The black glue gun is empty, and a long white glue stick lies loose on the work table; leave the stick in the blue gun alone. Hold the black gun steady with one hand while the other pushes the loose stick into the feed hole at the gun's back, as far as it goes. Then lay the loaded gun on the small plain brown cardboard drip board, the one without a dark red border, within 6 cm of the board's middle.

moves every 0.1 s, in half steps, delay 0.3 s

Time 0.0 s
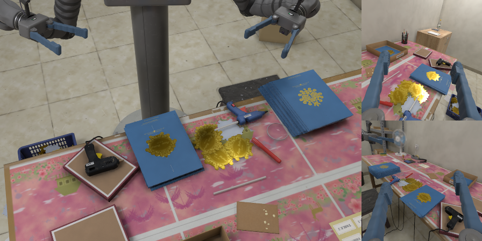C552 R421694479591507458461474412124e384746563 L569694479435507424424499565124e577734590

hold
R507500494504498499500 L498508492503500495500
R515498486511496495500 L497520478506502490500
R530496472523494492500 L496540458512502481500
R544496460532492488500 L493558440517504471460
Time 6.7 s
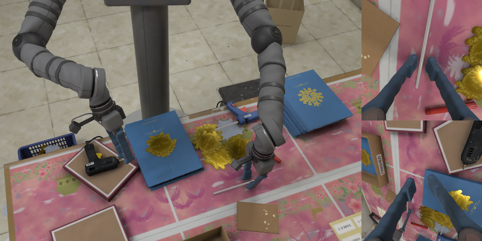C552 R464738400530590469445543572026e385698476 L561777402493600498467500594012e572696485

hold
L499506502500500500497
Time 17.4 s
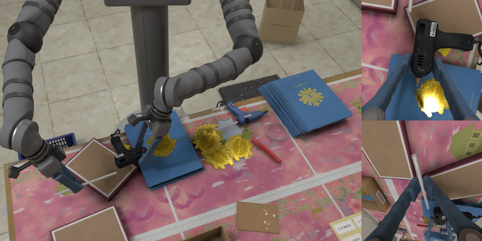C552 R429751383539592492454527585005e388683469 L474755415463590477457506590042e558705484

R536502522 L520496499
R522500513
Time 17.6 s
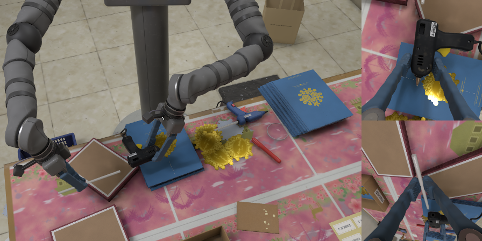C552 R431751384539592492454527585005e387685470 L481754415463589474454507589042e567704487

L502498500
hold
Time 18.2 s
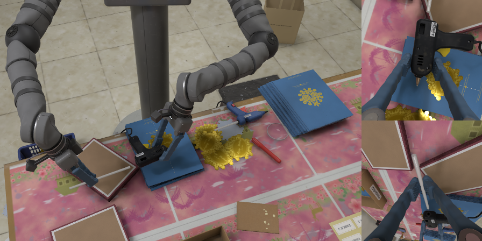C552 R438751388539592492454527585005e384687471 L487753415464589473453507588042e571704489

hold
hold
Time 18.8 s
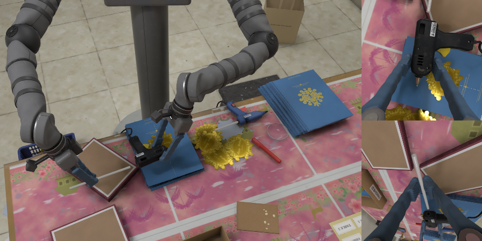C552 R438751388539592492454527585005e385687471 L487753415464589473453507588042e571704489

hold
R509500502501498498500
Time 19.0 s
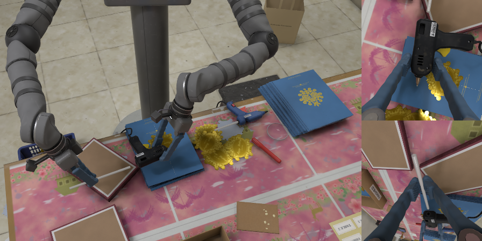C552 R438751388539592492454527585005e385687471 L487753415464589473453507588042e571704489

R518498506503498495500
R525498508504496493500
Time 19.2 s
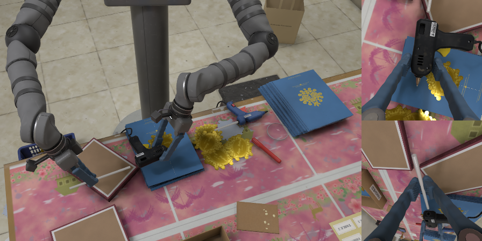C552 R438751388539592492454527585005e385687471 L487753415464589473453507588042e571704489

R523498509504496493500
R518500508
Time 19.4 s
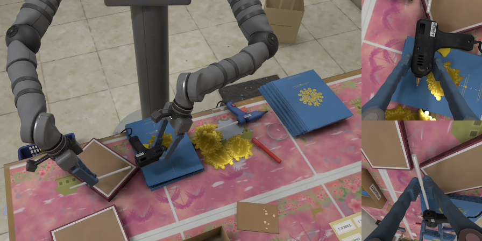C552 R438751388539592492454527585005e385687471 L487753415464589473453507588042e571704489

R514500507
R514500507
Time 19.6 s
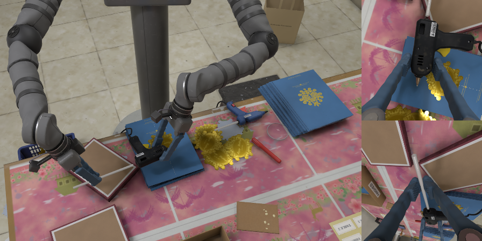C552 R441751389541591494454526585005e386687471 L487753415464589473453507588042e571704489

R512500507
R509500504
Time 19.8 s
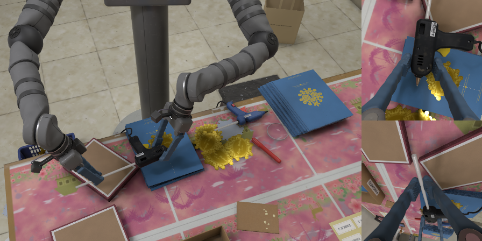C552 R443751389543590496453526585005e387687471 L487753415464589473453507588042e571704489

R505500503
hold
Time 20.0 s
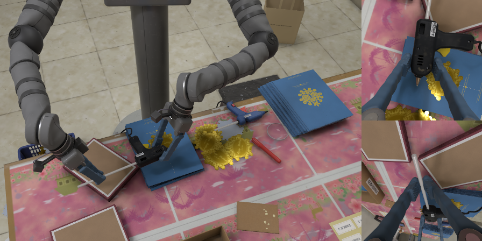C552 R444751390543590496453526584005e387688471 L487753415464589473453507588042e571704489

R500500500
hold
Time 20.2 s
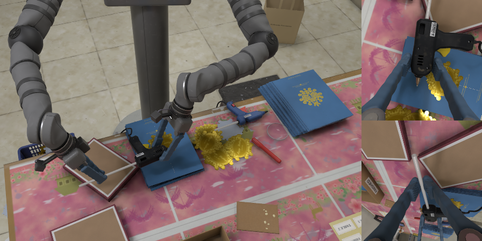C552 R445751390543590496453526584005e386688471 L487753415464589473453507588042e571704489

R502500500
R512500505
R521500511
R531502517
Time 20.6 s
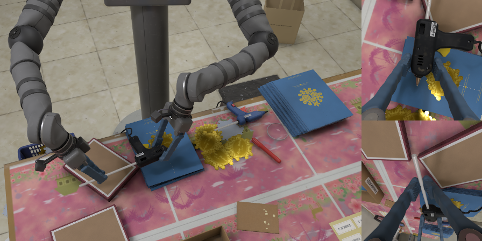C552 R445751390543590496453526585005e386688471 L487753415464589473453507588042e571704489

R533502518
R533502518
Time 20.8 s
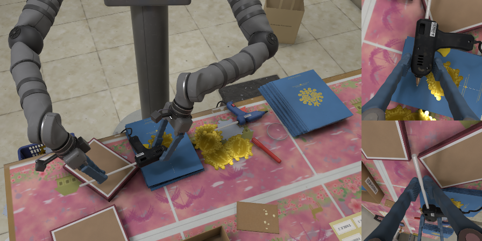C552 R445751391543590496453526584005e387688471 L487753415464589473453507588042e571704489

R529502517
R524502515
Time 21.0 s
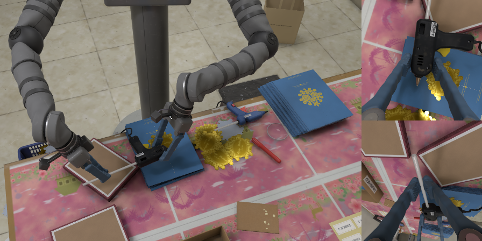C552 R448751392543590496453526584005e386689471 L487753415464589473453507588042e571704489

R517502510
R512500505
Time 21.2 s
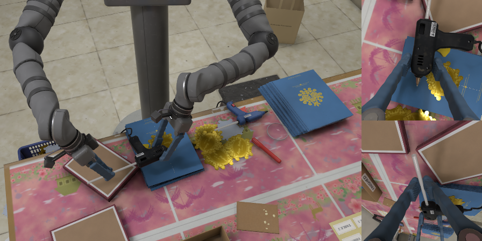C552 R450751393543590495453526584005e386690472 L487753415464589473453507588042e571704489

hold
hold
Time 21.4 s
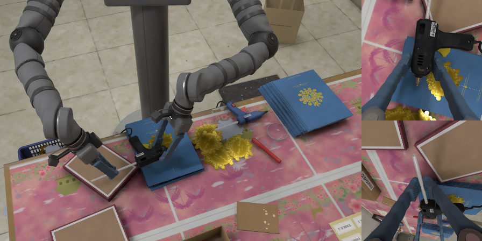C552 R453752395543590496453526585005e386690472 L487753415464589473453507588042e571704489

hold
R502500501500500500526
